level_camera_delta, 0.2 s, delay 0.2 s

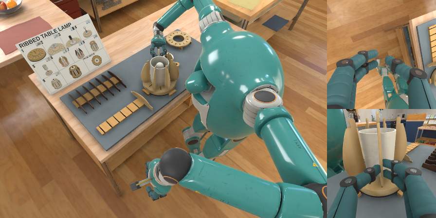R -11 826 970, 0 17 -98, -100 -2 -1, 0, tips 0 -8 145, 12 8 147, -12 8 146. L -22 659 200, -25 96 14, -35 -22 91, 13, tips 0 16 146, 12 -15 147, -12 -14 147. Base. Camera 953, 2 81 59, 100 -2 0

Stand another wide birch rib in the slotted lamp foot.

R499508504500500500504t500497500i500503500m500503500 L500500500t500500500i500500500m500500500
